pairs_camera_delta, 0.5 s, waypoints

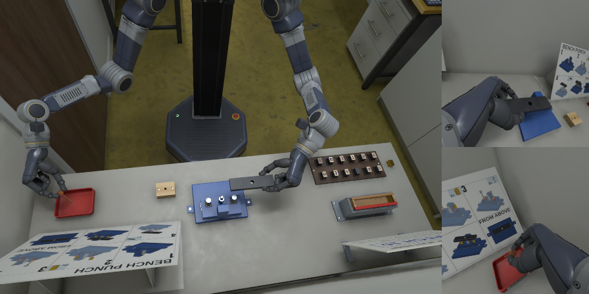R -472 130 809, 56 73 40, -60 69 -42, 4, tips 15 32 124, 16 58 125, 7 46 63, -10 43 56, -22 42 51. L 131 102 830, -83 36 43, -14 -88 45, 18, tips 15 -24 124, 16 -68 125, 7 -45 63, -10 -42 56, -22 -42 51. Base. Camera 900, 7 -47 -88

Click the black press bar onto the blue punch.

R: position x=-1 y=+0 z=+1 rotation rx=+0.3 ry=-0.3 rz=+0.2 grip=-4 thumb thumb_x=+1 thumb_y=+11 thumb_z=-3 index index_x=+2 index_y=-10 index_z=-4 middle middle_x=+0 middle_y=+0 middle_z=+0 ring ring_x=+0 ring_y=+0 ring_z=+0 little little_x=+0 little_y=+0 little_z=+0 | L: position x=-78 y=+28 z=-13 rotation rx=-0.1 ry=-0.2 rz=-0.1 grip=-15 thumb thumb_x=+5 thumb_y=-38 thumb_z=-15 index index_x=+6 index_y=+37 index_z=-17 middle middle_x=+0 middle_y=+0 middle_z=+0 ring ring_x=+1 ring_y=+1 ring_z=+1 little little_x=+1 little_y=+1 little_z=+1 | base forward=-1 left=+0 turn_left=+0.0
